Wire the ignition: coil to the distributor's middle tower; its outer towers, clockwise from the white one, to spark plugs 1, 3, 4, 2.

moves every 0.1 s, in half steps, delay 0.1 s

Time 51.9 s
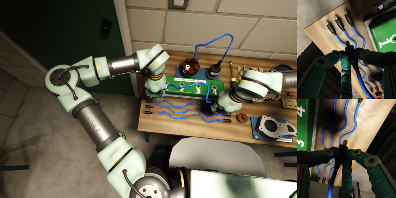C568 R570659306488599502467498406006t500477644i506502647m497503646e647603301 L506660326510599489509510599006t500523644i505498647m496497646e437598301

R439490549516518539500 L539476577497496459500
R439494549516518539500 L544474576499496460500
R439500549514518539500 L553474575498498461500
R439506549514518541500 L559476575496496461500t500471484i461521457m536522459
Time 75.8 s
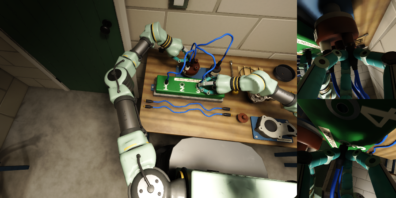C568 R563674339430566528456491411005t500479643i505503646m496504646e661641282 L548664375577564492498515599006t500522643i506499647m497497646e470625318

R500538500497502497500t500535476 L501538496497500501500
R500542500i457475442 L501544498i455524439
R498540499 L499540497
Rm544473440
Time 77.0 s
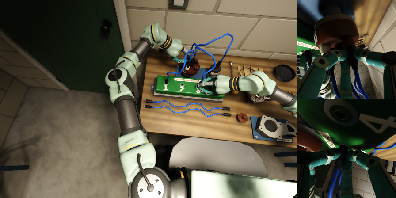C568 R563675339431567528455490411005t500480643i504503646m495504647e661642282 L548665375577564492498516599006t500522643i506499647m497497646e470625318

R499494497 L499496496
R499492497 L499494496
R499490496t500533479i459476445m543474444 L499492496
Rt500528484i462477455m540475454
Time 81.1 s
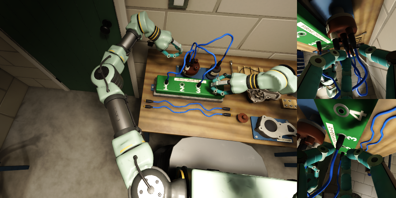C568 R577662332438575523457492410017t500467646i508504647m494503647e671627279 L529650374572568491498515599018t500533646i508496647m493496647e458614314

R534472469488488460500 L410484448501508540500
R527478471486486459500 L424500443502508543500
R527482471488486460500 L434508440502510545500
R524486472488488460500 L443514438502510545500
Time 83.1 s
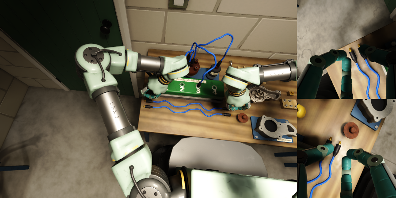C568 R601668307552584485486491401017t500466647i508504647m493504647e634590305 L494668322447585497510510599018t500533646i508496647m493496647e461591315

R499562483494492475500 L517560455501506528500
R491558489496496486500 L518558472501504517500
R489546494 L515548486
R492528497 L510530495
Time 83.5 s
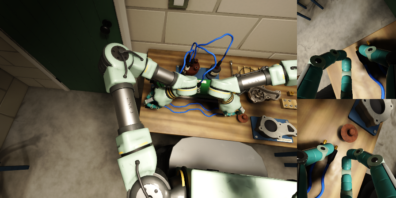C568 R601678305561577484488489401017t500466647i508504647m493504647e625598308 L496678317436577499511511599018t500533646i508496647m493496647e473599320

hold
hold
hold
hold
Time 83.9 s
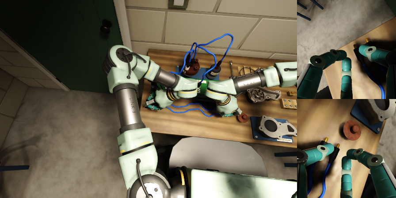C568 R600680305561577484488490401017t500466647i508504647m493504647e624599309 L497680317436577499511510599018t500533646i508496647m493496647e474600321

hold
hold
L503496499
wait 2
R495506496501500504500 L506506494499500496500
R487514494500500506500 L511514491499500491500
R480526491500502513500 L519528487498498487500
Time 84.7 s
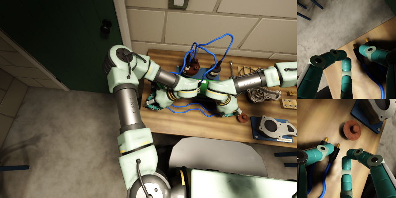C568 R599681305560578485488489401017t500466647i508504647m493504647e624600309 L498681317437578499511511599018t500533646i508496647m493496647e473601321

R476536490502502513500 L522536486499498485500
R480544491502502513500 L519546487500498487500
R488548492 L514548490499500489500
R495540496 L506540494
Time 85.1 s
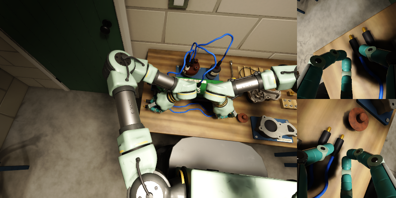C568 R595688304554583484488489401017t500466647i508504647m493504647e625607309 L501688315444583498511511599018t500533646i508496647m493496647e472608320

R499528496 L501528496
R503514492 L496514492501500503500
R507506485499500496500 L491506489502500507500
R517502487499500489500 L484502490502500511500
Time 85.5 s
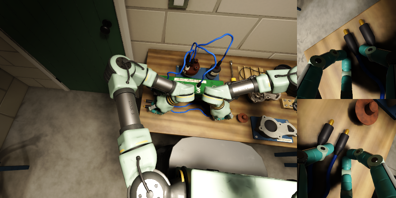C568 R595693303554583484488489401017t500466647i508504647m493504647e625610309 L501693314445583498511511599018t500533646i508496647m493496647e472612320

R524500491499500483500 L478500497501500515500
R524500498499500485500 L478500501501500515500t500501501
R517500499499500489500 L484500503501500511500
R510502501 L493500502
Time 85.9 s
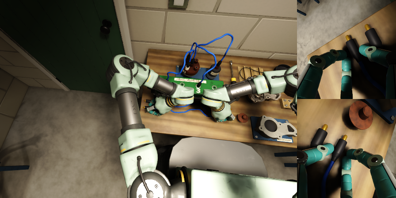C568 R599693302561578484487489401017t500466647i508504647m493504647e622610309 L497694314438578498511511599018t500534647i508496647m493496647e475611321

R504502499 L497502501
Lt500500499
Rt500499500
hold
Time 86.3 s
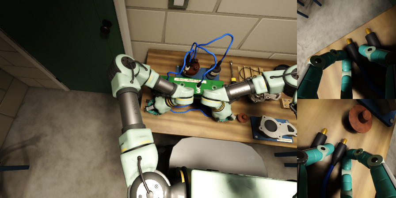C568 R600694302562577484487490401017t500467647i508504647m493504647e622610309 L497694314437577499510510599017t500533646i508496647m493496647e475611321

hold
Rt500504500i495498499m503498499 Lt500498501i496502500m503502500
hold
Rt500505500 Lt500497501m503502500
Rt500505500 L499500496t500496500
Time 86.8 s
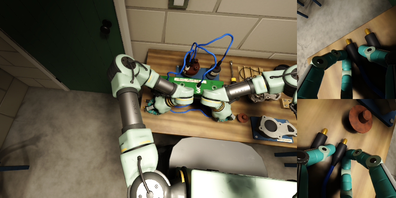C568 R600694302562577484487490401013t500470646i506503647m493503647e622610309 L497694314437577499510510599015t500532646i507497648m494497647e475611321

R501500496i497499499 Lt500495500
Rt500501500m502500499 Lt500495500
Rt500516493i477488483m522489484 Lt500499500i496501498m503501499
Rt500532482i462479460m537480462 Lt500484493i476512483m523512483
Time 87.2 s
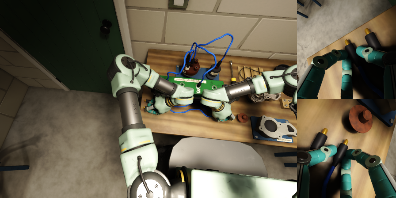C568 R600694302562577484487490401009t500474646i505502647m494502647e622610309 L497694314437578499511510599012t500528647i507498648m494498648e475611321

Rt500536478i459477451m541478452 Lt500468482i461521460m538521460
Rt500529484i463480461m537480462 Lt500464478i458522450m542522450
Rt500527485i464480462m535480464 Lt500463476i456523444m543523444
Lt500468481i459521453m539522453
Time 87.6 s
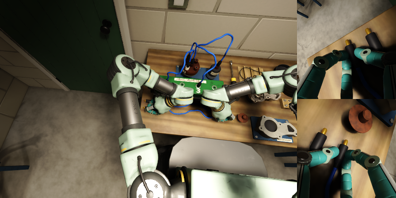C568 R600694302562577484487490401006t500477644i505502647m495502646e622610309 L497694314437577499510510599006t500523644i505499647m496498646e475611321

Lt500474486i463519461m535520462
hold
hold
R498476499 L503476497
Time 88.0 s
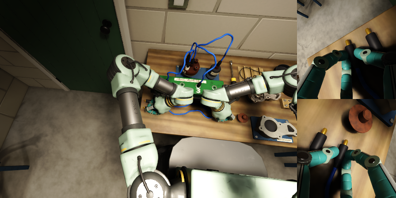C568 R600694302562577484487489401006t500476644i505502647m495502646e622610309 L497694314437577498510511599007t500523644i505499647m496498647e475611321

R494450498501500504500 L507450498501500496500
R490420499503502516500 L511418498501498485500
R486404497506504527500 L518402496501496473500
R484402503509506537500 L523402495500494464500
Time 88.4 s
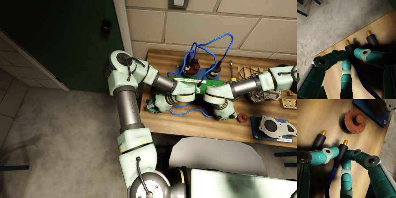C568 R598683303555582485487490401006t500476644i505502647m495502646e627602308 L498683314443582498510510599007t500523644i505499647m496498647e470603320

R487408508508506539500 L531412496501492460500
R492422516510508539500 L539424498501490460500
R496430524512510538500 L549434500503488459500
R502438532512512538500 L557444500505488460500
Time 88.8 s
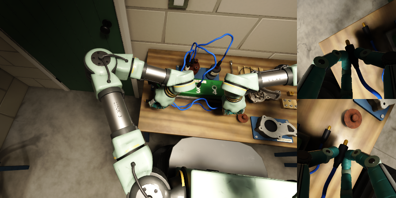C568 R595669305534593488484493401006t500476644i505502647m495502646e642594302 L505669314465594496507507600007t500523644i505499647m496498647e458597315

R504442537512512538500 L563452500505486460500
R507448542512512538500 L568458500505486461500
R508452545515512537500 L572460499505486461500
R506456544515514537500 L574464500507484462500
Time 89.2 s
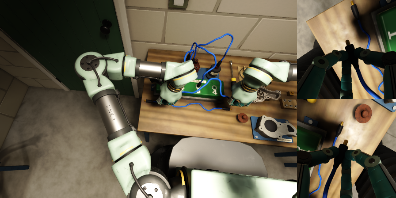C568 R595660313510599495478497403006t500476644i505502647m495502646e656593295 L518662314489599497500503600007t500523644i505499647m496498647e455599313

R505458546515514537500 L576468500507484462500
R500462549513514536500 L576474500507484462500
R496466549516514535500 L576478500507484462500
R487470551516514535500 L576482500507484460500
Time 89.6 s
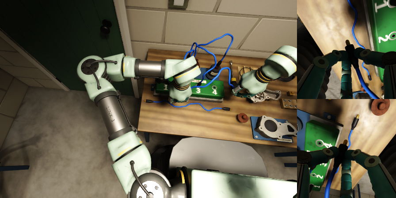C568 R595653322488599504470500405006t500476644i505502646m495502646e665596288 L532657314512599501490501600007t500523644i505499647m496498647e455605314

R483476549515514537500 L576486500507484460500
R476480551515514537500 L576490500507486460500
R472484552515514537500 L576494500507486462500
R466488552515514537500 L576498500507484462500
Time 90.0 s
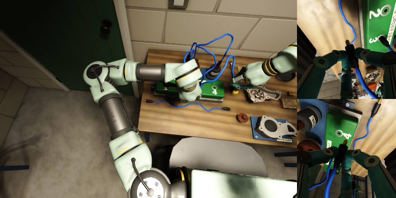C568 R591650332468593515462501408006t500476644i505502646m495502646e668603285 L546655315535593507481500598007t500523644i505499647m496498647e457614314

R461492552515514537500 L576504500507484462500
R455496552515514537500 L576508500507484460500
R450500555515514537500 L578510501507484460500
R445502562513510536500t500529484i462479459m537479460 L577512509507484460500
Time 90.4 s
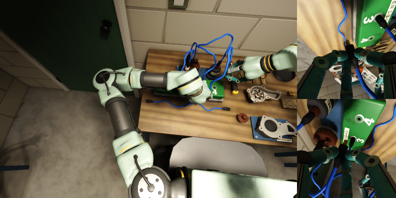C568 R583649343450582527453500411006t500476644i505502646m495502646e668613285 L561656315555582514471503596007t500523644i505499647m496498647e461626314

R445504570513506536500 L577514516507486462500
R445510581512496534500t500533480i459478451m540477453 L571520533507486467500
R448516590511486529500t500536476i457477444m542476446 L564524549506488470500
R456520593506474519500t500537475i456476441m542476443 L545524566505492480500
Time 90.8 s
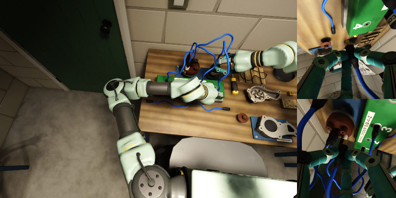C568 R573650357434568531455497411006t500477644i505502646m496502646e661623290 L575659321570568522464506593007t500523644i505499647m496498647e467640312

R464524587503466510500 L530524574t500472485i461521458m537522459
R465528573503466503500t500535477i457476445m541476447 L522530571501498496500t500474486i463520461m536521462e517514499
R462534557502470501500 L524536561
R463536536 L524538540
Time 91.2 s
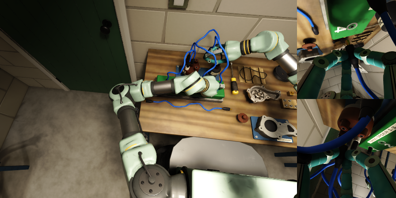C568 R567655371426565518473496404006t500477644i505502647m496503646e646625299 L580665334572565524463507593007t500523644i505499647m496498647e470644311

R469532517500492500500t500530482i460478454m538478456 L523532520
R484520503t500531481i459478452m539477454 L515520505
Rt500535477i457476444m541476446 L509508499
R499502496t500536475i456476441m542475443
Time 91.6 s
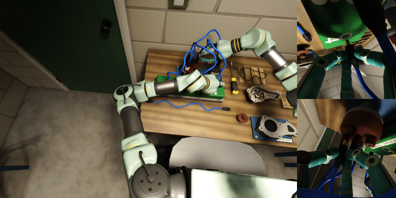C568 R563660374425565515477496403006t500477644i505502647m496503646e639626302 L583670336572565524463507592007t500523644i505499647m496498647e473647310

hold
hold
hold
hold
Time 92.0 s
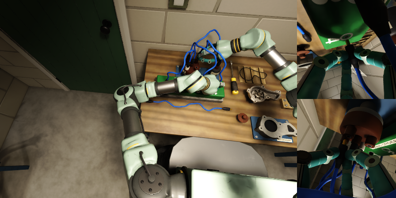C568 R563660374426565515477496403005t500478643i505502647m496503646e639626302 L583670336572565524463507592007t500523644i505499647m496498647e474647310

hold
hold
R499504496495504503500 L498500499501500496500
R499506496490510505500 L496502499502500494500
R497508495485514506500 L494504498503500491500
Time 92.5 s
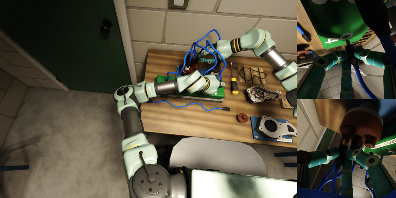C568 R563660374426565515476494403005t500478643i505502647m497503646e639626302 L583670337573564525463507592007t500523644i505499647m496498647e473648310

R497508495485514506500 L496504499501500490500
R497510495490510505500 L496506499t500472484i461520458m537522458
R499514496 L498508499t500468481i459522451m540523451
R500518494 L499512497t500465477i457523444m542524444
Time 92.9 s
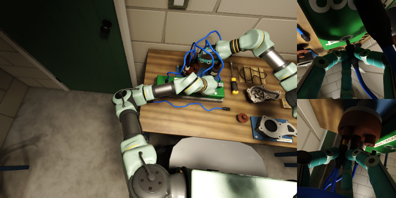C568 R562661374426565515470488405005t500478643i505502647m497504646e639627302 L583671337576560525463508593006t500523644i505499647m496498647e471651308

R502520494 L501514498t500464475i456524440m543525440
R502522494 L501514498m543525441
R502524494t500535476 L500516500t500465476
L502516501t500465477
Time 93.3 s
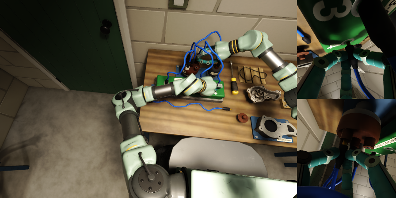C568 R562662373426566515471488405005t500478643i505502647m497504646e638627302 L583672336576560525463508593005t500522643i505498647m496497647e471652307

hold
R503520497
hold
hold
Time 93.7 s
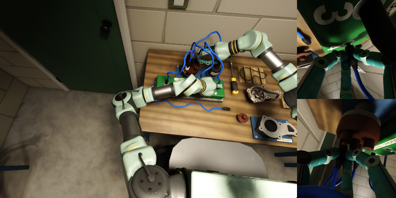C568 R562663373426566514471488405005t500478643i505502647m496504646e638627302 L583673336576560526463507593005t500521643i505498647m496497647e471653307

R502526494 L500516500m543526440
R501532496 L500524500
R504540495 L500530500
R503542497 L500536500
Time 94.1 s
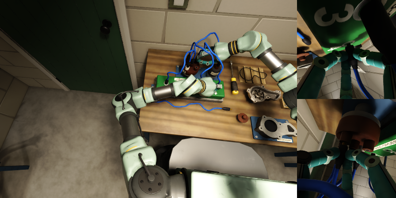C568 R562664373426566515471489405005t500479643i505502646m496504646e637628302 L583673336576559526463507593005t500521643i505498647m496497647e471653306

R504548495 L502542501
R503552497 L502546501t500468480i458524445m543525444
R503552497t500534477 L502546501t500469482i459524448m543525447
R503550497 L502542501t500469481i459524447m543525445
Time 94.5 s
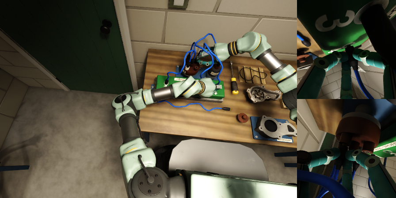C568 R562664373426566515471490405005t500479642i504502646m496504646e636628302 L583674336577558527463505593005t500521642i503498646m494496647e471654305

R503538497 L502530501i459524445m544526443
R503528497t500534478 L503520499t500468480i459524444m545526442e501500503
R503514497 L503512499t500467479i459525443m545526440e501496504
R504508495 L503506499i458525441m545526439e501496504
